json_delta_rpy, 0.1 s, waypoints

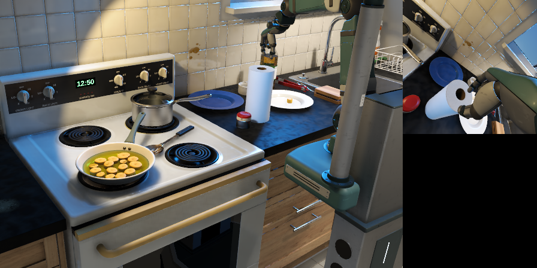R 587 -90 300, 0 -4 -100, 99 -14 0, 23, tips 15 20 124, 15 74 125, 6 43 74. Base. Camera -722 1067 725, 76 -49 -42, -53 -85 4

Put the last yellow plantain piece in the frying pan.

{"arm": {"position": {"x": 7.9, "y": -35.2, "z": 0.7}, "rotation": {"roll": -1.4, "pitch": 0.3, "yaw": -1.8}, "thumb": {"thumb_x": 0.3, "thumb_y": 0.3, "thumb_z": 0.1}, "middle": {"middle_x": 0.0, "middle_y": -0.7, "middle_z": -0.4}}, "base": {"forward": 0.2, "left": 0.0, "turn_left": 0.0}}
